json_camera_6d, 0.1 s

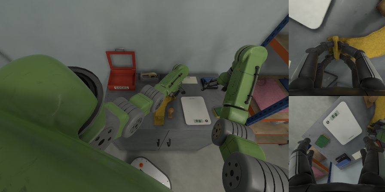R 399 -13 681, 0 54 84, -79 -51 33, 126, tips 18 -74 147, 18 74 147, -18 74 147, -18 -74 147. L 211 -10 945, 0 55 84, -86 43 -28, 1, tips 18 5 147, 18 -12 147, -18 -6 148, -18 11 147. Base. Head 38 57. Camera 809, 0 -54 -84
{"right": {"position": [0.399, -0.013, 0.681], "rotation": [-0.609, 0.666, -0.431, -0.793, -0.510, 0.332], "gripper": 0.126, "thumb": [0.018, -0.074, 0.147], "index": [0.018, 0.074, 0.147], "middle": [-0.018, 0.074, 0.147], "ring": [-0.018, -0.074, 0.147]}, "left": {"position": [0.211, -0.010, 0.945], "rotation": [0.516, 0.719, -0.466, -0.857, 0.431, -0.284], "gripper": 0.001, "thumb": [0.018, 0.005, 0.147], "index": [0.018, -0.012, 0.147], "middle": [-0.018, -0.006, 0.148], "ring": [-0.018, 0.011, 0.147]}, "base": [0.000, 0.000, 0.000], "head": [0.655, 0.994]}

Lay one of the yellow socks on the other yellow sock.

{"right": {"position": [0.399, -0.014, 0.682], "rotation": [-0.609, 0.666, -0.432, -0.793, -0.510, 0.332], "gripper": 0.126, "thumb": [0.018, -0.074, 0.147], "index": [0.018, 0.074, 0.147], "middle": [-0.018, 0.074, 0.147], "ring": [-0.018, -0.074, 0.147]}, "left": {"position": [0.201, -0.017, 0.922], "rotation": [0.516, 0.718, -0.467, -0.856, 0.431, -0.285], "gripper": 0.000, "thumb": [0.018, -0.019, 0.132], "index": [0.018, 0.023, 0.126], "middle": [-0.018, 0.029, 0.124], "ring": [-0.018, -0.023, 0.126]}, "base": [0.000, 0.000, 0.000], "head": [0.653, 0.992]}
